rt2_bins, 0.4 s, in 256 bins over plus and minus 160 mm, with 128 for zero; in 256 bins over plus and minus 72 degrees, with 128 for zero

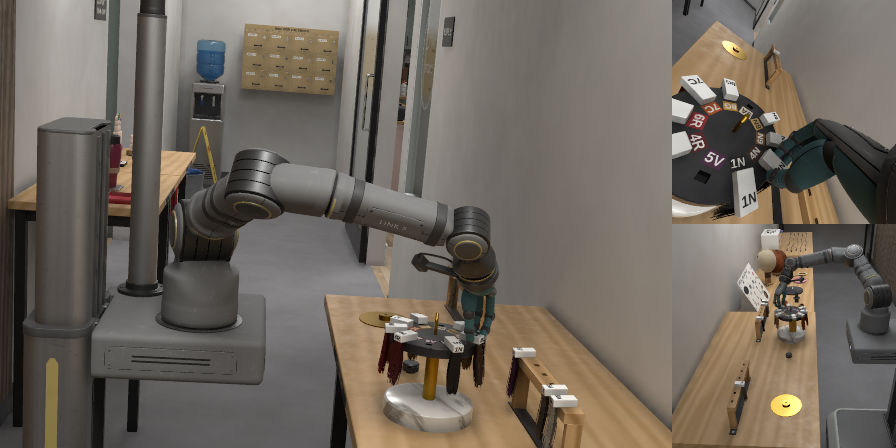R 508 -147 159, 0 4 -100, 59 80 3, 13, tips 13 25 105, 19 51 105, 4 51 106. Base. Camera 146 -1509 594, 9 98 -19, 99 -8 8

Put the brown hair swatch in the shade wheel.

0 127 128 127 128 128 128 254 128 128 128 128 128 128 128 128 128 128 128 128
